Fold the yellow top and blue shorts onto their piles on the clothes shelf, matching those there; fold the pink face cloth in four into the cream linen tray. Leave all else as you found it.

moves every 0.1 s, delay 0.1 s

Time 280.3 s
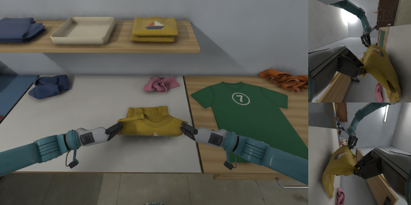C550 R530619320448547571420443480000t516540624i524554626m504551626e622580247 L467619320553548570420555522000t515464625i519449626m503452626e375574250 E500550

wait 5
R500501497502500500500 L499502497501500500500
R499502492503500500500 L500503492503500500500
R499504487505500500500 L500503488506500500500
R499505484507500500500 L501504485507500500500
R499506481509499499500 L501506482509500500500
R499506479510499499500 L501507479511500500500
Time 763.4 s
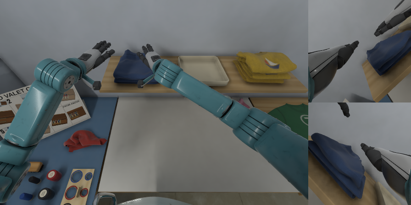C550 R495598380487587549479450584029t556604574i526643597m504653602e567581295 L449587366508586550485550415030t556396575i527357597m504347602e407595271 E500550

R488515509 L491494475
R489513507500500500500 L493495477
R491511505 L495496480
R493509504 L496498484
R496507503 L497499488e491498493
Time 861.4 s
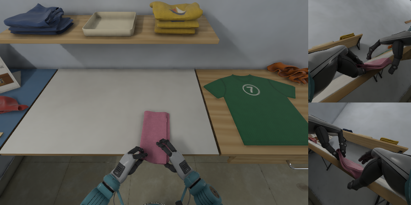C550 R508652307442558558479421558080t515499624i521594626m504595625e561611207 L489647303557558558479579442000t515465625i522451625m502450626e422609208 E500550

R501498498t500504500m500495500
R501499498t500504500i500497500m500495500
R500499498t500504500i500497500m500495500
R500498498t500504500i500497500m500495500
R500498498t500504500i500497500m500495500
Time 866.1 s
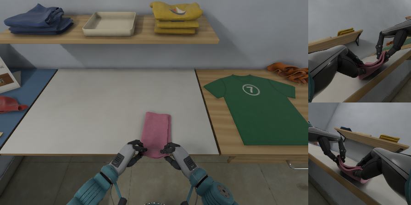C550 R510639304442565548480431569000t515535625i521550625m502548626e580608206 L489639306557567548478569431000t515465625i522451625m502450626e415608211 E500550

R502488507492500501500 L500488507491500501500
R502488508491500501500 L500488508492500501500
R502489508491500501500 L500489509491500500500
R502490509491499501500 L500490509491500501500
R502491509491499501500 L500490509491500501500
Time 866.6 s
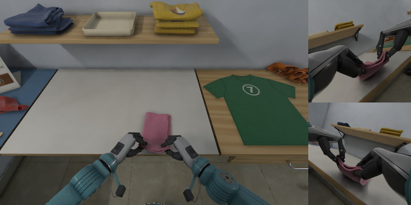C550 R510633307440571537481443580000t515535625i521550625m502548626e599604224 L489633310556575536477555420000t515465625i522451625m502450626e408607219 E500550

R502491509491500501500e519486536 L500491510491500501500
R502492509491500500500e516486534 L500491510491500501500
R502492511491500500500e513485533 L500492511491500501500
R501493511491499501500e511484533 L500493511491500501500
R499493510491499501500e513476542 L500494512491500501500
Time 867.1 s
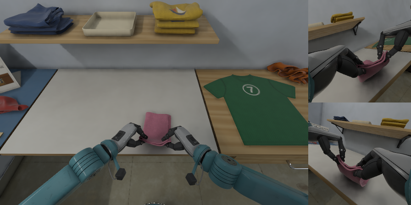C550 R511629312439576524482457588000t515535625i521549625m502548626e608597242 L490629314554581523476541412000t515465625i522451625m502450626e405606231 E500550

R501493511491499501500e515466551 L500494512491500501500e496496527
R501493512491499501500e512458556 L501494513491500501500
R502494513491500501500e507452556 L501494513491500501500
R501494513491500501500e500449554 L501494513491500501500
R502495514490500500500e495446549 L501495513492500501500
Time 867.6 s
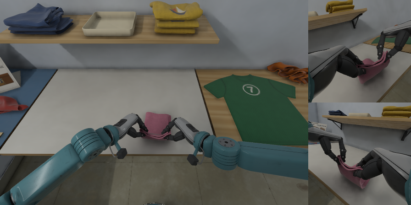C550 R511626317437577512482471594000t515535625i521549625m502548626e613580267 L490626320553584509476526406000t515465625i522451625m502451626e404605245 E500550

R502497514490500500500e489448544 L501496514492500501500
R503497515491500500500e486450537 L501496514491500501500
R503498514491500500500e484456530 L501498514491500501500
R503499514490500500500e484463523 L501498514491500501500t503469487
R502501513491500500500e485470518 L501500513491500501500
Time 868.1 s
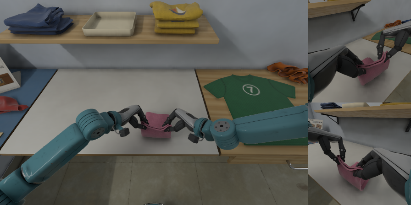C550 R512624324436577499483486598000t515535625i521549625m502547625e608555287 L491624327551586496475510404000t515466625i522451625m502451626e406602257 E500550

R502501513491500500500e486476514 L501500513492500501500
R502501512492500500500e489482510 L501501512493500501500
R501501511493500500500e490487508 L500502511493500500500
R501502510494500500500e492491506 L500503510494500500500m503510495
R502502509494500500500e493493505 L500502510495500501500
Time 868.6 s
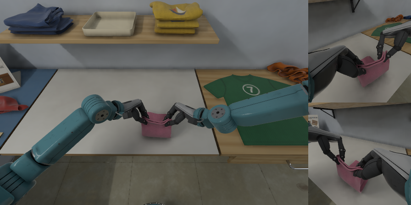C550 R513625330436576488483500599000t514535625i521549625m502547625e601544294 L492625332551585484475496403000t515466625i522452625m502451625e410599266 E500550

R501502507495500500500e494495504 L500502508495500501500
R501502506496499500500e495497503 L500502507496500501500m503510495
R501502505497499500500e496498502 L500502506497500500500
R501502504497500500500e497498502 L500502504497500500500
Re498499501 L499501502
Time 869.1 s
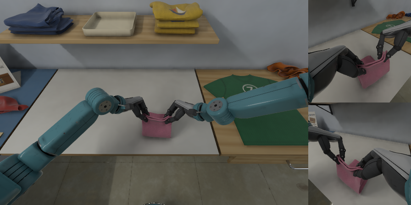C550 R513626334436574482482508598000t514535625i521549625m502547625e598542296 L492626336550583477475488404000t515466625i522452625m502451626e413598271 E500550

hold
hold
hold
hold
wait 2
R501501502 L500501503
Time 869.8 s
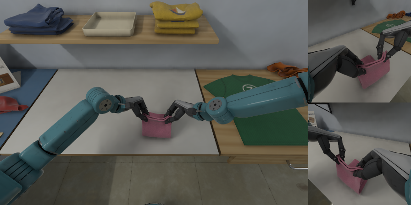C550 R513626334435574481483509598000t514535625i521549625m502547625e598542297 L492626336550583476475487404000t515466625i522452625m502451626e413598271 E500550

R501502505499500501500 L500502506499500501500
R501503508497500501500e495500503 L500502508497500501500
R502504510496500500500 L500503510496500501500
R502505512496500500500 L500505512496499500500
R501507513496500501500 L500507514496499501500
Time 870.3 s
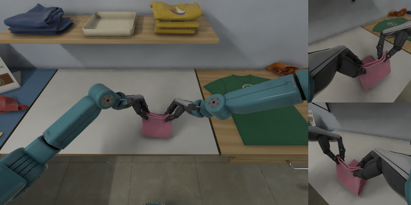C550 R514627337435573479483513598000t514535625i521549625m502547625e596542297 L492627340549583473475483405000t515466625i522452625m502451626e415596274 E500550

R502508513496500501500 L500508514495500501500
R502508513495500500500 L500508514495500501500
R502508512495500500500 L500508513496500501500
R502509511496500500500 L500508512496499501500
R502510510497500500500 L500509512496500501500
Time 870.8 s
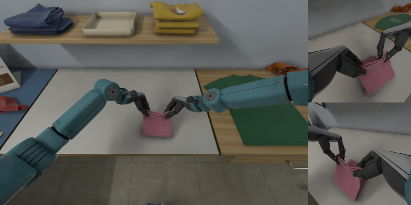C550 R514631344434570472482521596000t514535625i521549625m502547625e593547299 L493631346548581466476475406000t515466625i522452625m502451626e421594280 E500550

R502511510497500500500e497517499 L500511511497500501500
R502512510497500500500e497519498 L500511511498500500500
R503513509497500500500 L499512510498500500500
R502511507498500500500 L499510509498499500500
R502511506498500500500 L499510507498499501500
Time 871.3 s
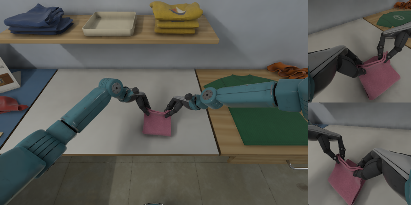C550 R515637348434568468482527595000t514535625i521549625m502547625e591555298 L493636352548579461476470408000t515466625i522452625m502452626e427591284 E500550

R502509505 L499508505498500501500
R502507503499500500500e499512497 L499506504
hold
hold
hold
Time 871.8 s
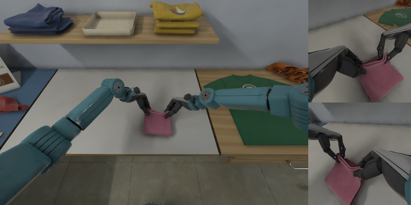C550 R515640350434567467482529594000t514535625i521549625m502547625e589561298 L494639353548578460476467409000t515466625i522452625m502452626e430590287 E500550

hold
R502500502501500500500t504527489i498484493m503494496 L499501502501500500500t503472489i497515493m503508496
R502499504502500500500t502513495i500498498m502504499 L499501504502500500500t502486495i499499499m502498498
R503499505503500500500t501496498i500513500m500518501 L499500505503500500500t501503498i500486500m500487500
R503499506504499499500t500491499i500519500m500515500 L499500506504500500500t500509499i499482500m501485500
R502499507505499499500t500489500i499513498m500516500 L500500507505500499500t500512500i499483499m501483500
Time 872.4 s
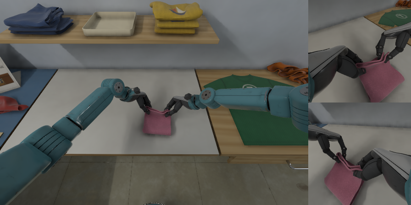C550 R515640351434568469482526595004t515535624i522553626m504554625e589561297 L494639355548579462476470408004t516465624i522446626m503446625e430590287 E500550

R501499508506500500500i499512499m500508499 L501500507506500499500t499508501i499490500m501491500
R501499508507500500500t500497500i500504500m500504500 L501500507507500499500t500503500i500497500
R501499509507500499500 L501499508507500500500i500501500
R501498509507500499500 L501499509507500500500t500499500
R501499509508500499500m500499500 L501499509508500499500i500501500
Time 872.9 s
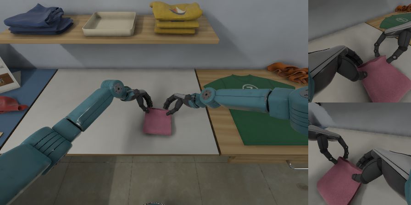C550 R516640356435572477482515597029t515525624i521569625m504569625e589563297 L494639359549582471476481405029t515475624i521431625m504431625e430590286 E500550

R501500508508501499500 L501499508508500499500
R500499507507501500500 L501498507507500499500
R500499506506500500500 L501499507507500499500
R501500506506500499500 L501499506506500499500
R500500505506500499500 L500499505505500500500
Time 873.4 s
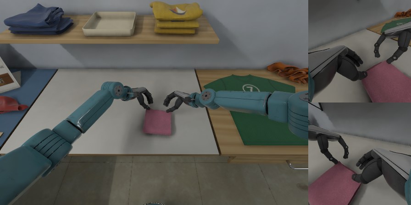C550 R517639360436575486483504598028t515525624i521569625m504568625e590565296 L494639364550585481475493403028t515475624i521432625m504431625e430591285 E500550

R499500504505500500500 L500499504505499500500
R500500503504500500500 L500500502
L500500502502500500500
R500500501501500500500
L500500500501500500500
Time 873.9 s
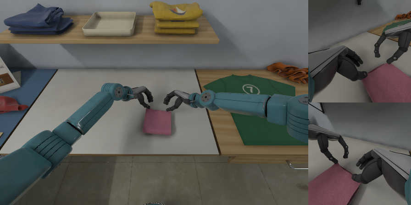C550 R517639363436577492482496598028t515525624i521569625m504568625e590567295 L494639366550586488476500403028t515475624i521432625m504431625e430592284 E500550

L500500500
hold
hold
R501494500501500500500t500494500i500506500m500507500 L500495501501500500500t500506500i500494500m500494500
R502489501502500499500t500488500i500512500m500512500 L499490501502499501500t500512500i500489500m500489500
R504484501503500498500t500486500i500514500m500515500 L498485502502499502500i500489500m500490500
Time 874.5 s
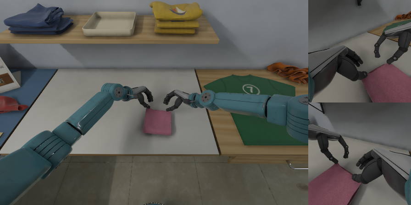C550 R517639363436577492482495598031t515524624i521570625m504570625e590566295 L494638366550586489476501403031t515476624i521430625m504430626e430592284 E500550

R505481500503500497500t500490500m500510500 L498483501503499502500i500494500
R508479500504501496500 L498481501504498503500
R511478498505501495500 L499482498505497504500
R515478494506501493500 L501482494507497505500e491502495
R520479489507501492500 L502484489508497506500e490505492
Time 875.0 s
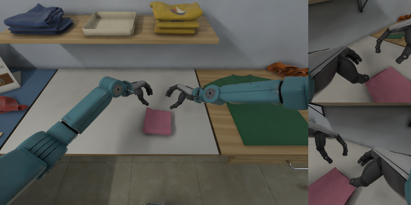C550 R520630363440580498483490598059t515510624i521584625m504584625e593551298 L493630367547588495479506402051t515486624i521420625m504420626e427592283 E500550

R523481484508502492500 L502485484508496506500
R526483479509502492500e511465493 L502487480508496506500
R527484476509501492500e523476485 L503488478508496506500
R526485474508501492500e530488480 L503490476508496506500
R525486474508501492500e535494475 L504493475508496506500
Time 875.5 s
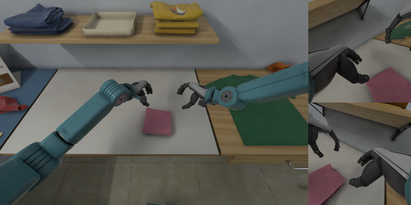C550 R532620356452587512484478596059t515510624i521584625m504584625e599531296 L494622360537592511484518403052t515486624i521420625m504420626e423597277 E500550

R524486474508501492500e533497474 L503496476508496506500
R522488474508501492500e531502473 L504499476508497506500
R521489475508502492500e530503472 L505501477508497506500
R520488475507502492500e528506470 L506501477508497506500
R520489473507501493500e527509467 L506503476507496506500
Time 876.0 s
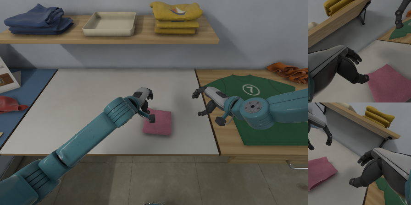C550 R546612341467590528483465592059t515510624i521584625m504584625e615530282 L495619347525592529488532406052t515486624i521420625m504420626e424603268 E500550

R520489472508501493500e525511465 L507503476507496506500
R519492471508501493500e524514463 L508506475507496506500
R517492473507501493500e521515462 L508506477507497506500
R515493475506501494500e519515461 L508506478507497505500
R512494478505501495500e514516464 L507506481506497504500
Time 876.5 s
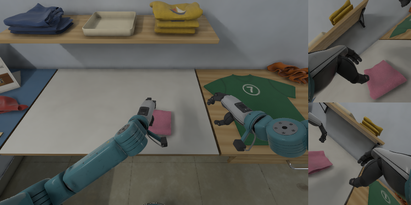C550 R557607327479589541480455587059t515510624i521584625m504584625e629536263 L498621335513590542490543410052t515486624i521420625m504420626e428609258 E500550

R511496481504501496500e511514467 L506507483504498503500
R508497485504500497500e506510475 L505506487503499503500
R506499489503500497500e504507482 L503505490503499502500
R503499494 L502503495
hold
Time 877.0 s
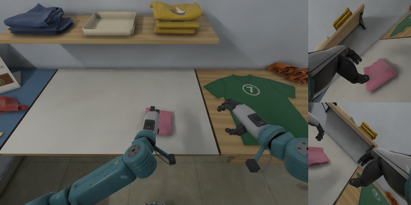C550 R562605319486587548478450584059t515510624i521584625m504584625e634542248 L501624327507587549491550414052t515486624i521420625m504420626e430612251 E500550

hold
hold
hold
L500503500499500501500t500499500i500501500m500501500
L501506501498499501500t500492499i500504500m500503499
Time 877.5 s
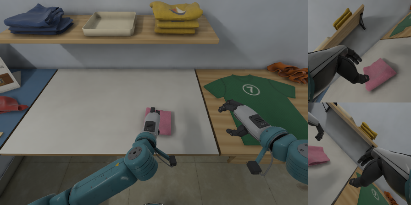C550 R562604318487587548477450583059t515510624i521584625m504584625e634542247 L501624327506586550491550414052t515486624i521420625m504420626e431612251 E500550

L502509502497499501500t500497500i500502500m500503500
L503511502496499500500t500496500i500503500m500502500
L503513502495499500500t501488498i500509499m500505499
L503515503495499501500t500498500i500502500m500501500
L502516503495500501500t500503500i500499500e503499505
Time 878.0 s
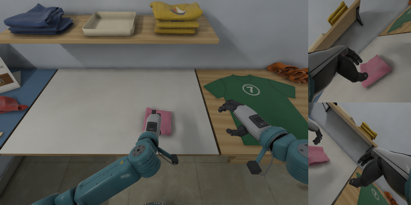C550 R562604318487587548477450583059t515510624i521584625m504584625e634542247 L502630327504590544492544411035t516476623i521428625m504425625e433612251 E500550

L502516503495500501500t499507501e503499505
L501516503496499501500e503499503
L501516503497499500500
L501516502498500500500
L500516502
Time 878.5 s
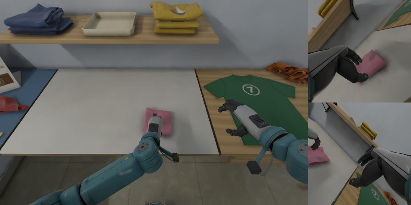C550 R562605318487587548477450583059t515510624i521584625m504584625e634542247 L503638329503592538492538408043t515482624i521425625m504424625e435612253 E500550

L500515502
L500513502
L501510501
L500508501
hold
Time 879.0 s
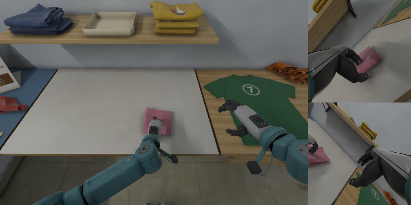C550 R562605318487587548477450583059t515510624i521584625m504584625e634542247 L503646330503593537492537408043t515482624i521425625m504424625e436612252 E500550

hold
L500501500
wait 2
L500501502497500500500t500494500i500504500m500505500
L500502503494500500500
L500502505493500500500i500504500m500505500
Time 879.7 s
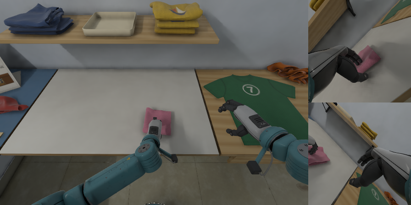C550 R562605318487587548477450583059t515510624i521584625m504584625e634542247 L503647330503594534492534406038t515479624i521427625m504426625e436612252 E500550

L501501505494500500500t500496500i500504500m500505500
L501500503498500500500t500497500i500504500m500505500
L500500501502500500500t500497500i500504500m500505500
L500500501504500500500t500496500i500504500m500505500
L500501502504500500500t500496500i500504500m500505500
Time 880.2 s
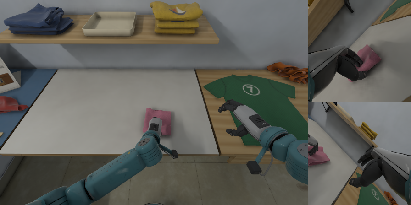C550 R562605318487587548477450583059t515510624i521584625m504584625e634542247 L503647331503595531492531405026t515474624i521433625m504433626e437611254 E500550

L500501502504500500500t500496500i500504500m500506500
L500500501505500500500t500496500i500504500m500506499
L500500501505500499500t500496500i500504500m500506499
L500501502504500499500t500495500i500504500m500506499
L500501502504500500500t500495500i500505500m500505500
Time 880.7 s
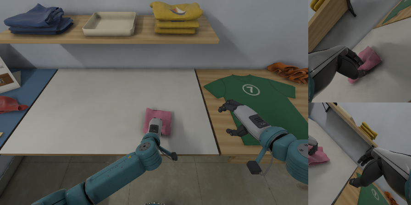C550 R562605318487587548477450583059t515510624i521584625m504584625e634542247 L503647333503592538492538408015t515469625i521438625m504440625e437612253 E500550

L500500502505500500500t500494500i500505500m500505500
L500500502505500499500t500493500i500506500m500506500
L500501502504500499500t500492499i500507499m500507499
Lt501497499i500508499m500508499
Li500508499m500503498
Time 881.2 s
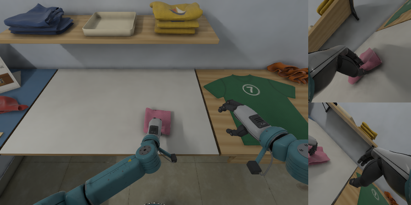C550 R562605318487587548477450583059t515510624i521584625m504584625e634542247 L503646334504589545493545411008t514467626i521443626m504445627e436612252 E500550

Lt501488497i500506498m500505497
Lt502477493i499511495m501507496
Lt503468488i498516492m501511495
Lt504467486i498518491m501512494
Lt504468487
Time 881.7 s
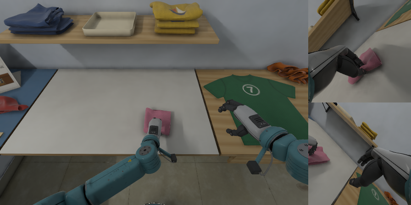C550 R562605318487587548477450583059t515510624i521584625m504584625e634542247 L503646334504589545493546411005t514466625i520446626m504446626e436612252 E500550

Lt505469487
Li497516492
Li496516493
hold
hold
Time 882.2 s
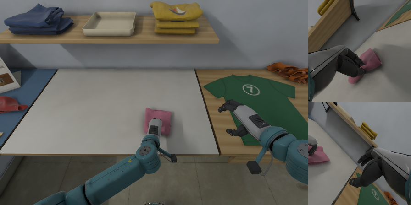C550 R562605318487587548477450583059t515510624i521584625m504584625e634542247 L503646334504589545493546411004t513465625i520447625m505446626e436612252 E500550

Li501517492
hold
L500500500
L500497501501500500500
L501494502e498499504
L501491502502500500500
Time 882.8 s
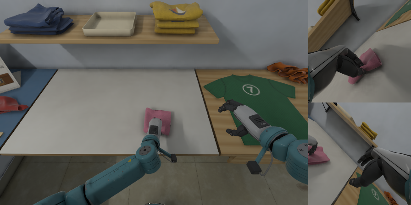C550 R562605318487587548477450583059t515510624i521584625m504584625e634542247 L503646334504589546493546411004t513465625i520447625m505446626e436612252 E500550

L500487503502500500500
L500484504503500500500
L500482505503500500500
L500482505503500500500
L500481506504500500500
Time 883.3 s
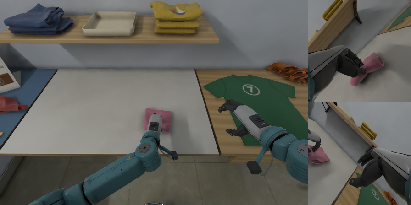C550 R562604318487587548477450583059t515510624i521584625m504584625e634542247 L504639336504587549493550413004t513465625i520447625m505446626e436611254 E500550

L500481507504499500500
L500481508503499500500
L500481508503499499500e499497509
L499481507504499499500
L499481506504499500500
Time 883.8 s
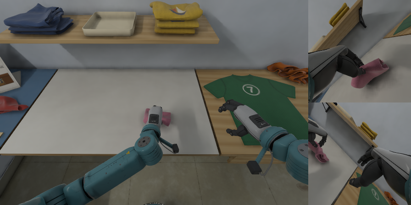C550 R562604318487587548477450583059t515510624i521584625m504584625e634542247 L504629340504584554494555416004t513465625i520447625m505446626e436610257 E500550

L498481506503499500500
L498480506503499500500
L497481505503499500500
L496481504503499500500
L495482504503499500500
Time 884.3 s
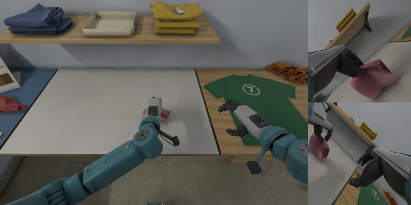C550 R562604318487587548477450583059t515510624i521584625m504584625e634542247 L502619343503580559495559420004t513464625i520447625m505446626e436609259 E500550

L494482504503499500500
L494484503503499500500
L495486503503499500500
L496489502502499500500e497497505
L497492501
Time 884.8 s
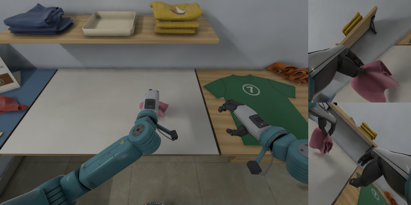C550 R562604318487587548477450583059t515510624i521584625m504584625e634542247 L500610344502578563497563422004t513464625i520446625m505446627e436609261 E500550

L498495501501500500500
hold
hold
hold
hold
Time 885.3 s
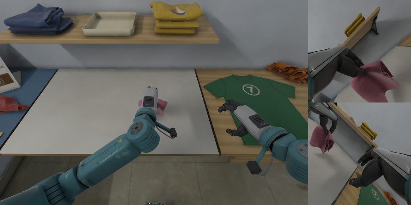C550 R562605318487587548477450583059t515510624i521584625m504584625e634542247 L499607345502577564497564423004t513464625i520446625m505445627e435608262 E500550

hold
hold
hold
hold
hold
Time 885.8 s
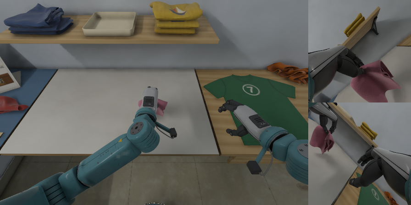C550 R562605318487587548477450583059t515510624i521584625m504584625e634542247 L499608345502577564497564423004t513464625i520446625m505445627e435608262 E500550

L498497500
L495493502
L493489503
L491487504
L489485505500499500500
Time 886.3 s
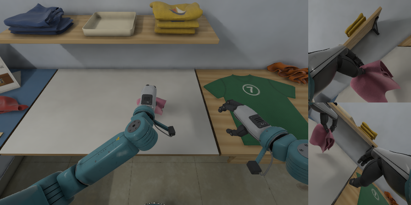C550 R562605318487587548477450583059t515510624i521584625m504584625e634542247 L497606346502577564497564423004t513464625i520446625m505445627e434608263 E500550

L487482505
L485480506
L482478507
L481478507500499500500
L481479507e489492511
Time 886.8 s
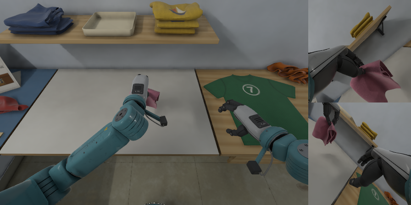C550 R562605318487587548477450583059t515510624i521584625m504584625e634542247 L490596349502577564498564423004t513464625i520446625m505445627e430605266 E500550

L481479507501499500500e488492511
L481479507e488492509
L480480507500499499500e489492508
L480480506
L480481506
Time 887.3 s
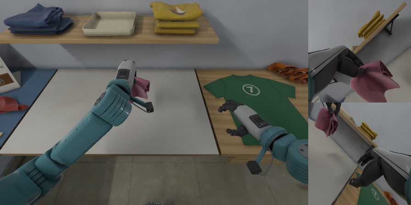C550 R562604318487587548477450583059t515510624i521584625m504584625e634542247 L481585352501576564499564424004t513464625i520446625m505445627e424601271 E500550

L479481506
L478482507500499501500
L478482507
L478482507
L477483506
